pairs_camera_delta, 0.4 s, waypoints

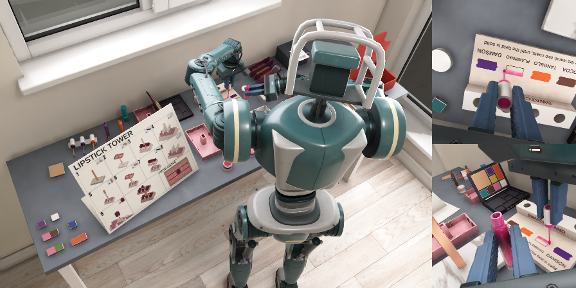R 132 -219 1713, -96 12 24, 4 -80 60, 16. L 57 -257 1791, -3 60 80, -84 42 -35, 16. Base. Camera 1366, 2 -60 -80

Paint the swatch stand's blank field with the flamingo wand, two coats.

R: position x=+0 y=+0 z=+1 grip=-15 | L: position x=-8 y=+8 z=-1 rotation rx=-0.4 ry=+0.1 rz=-0.1 grip=-16 | base forward=+0 left=+0 turn_left=+0.0
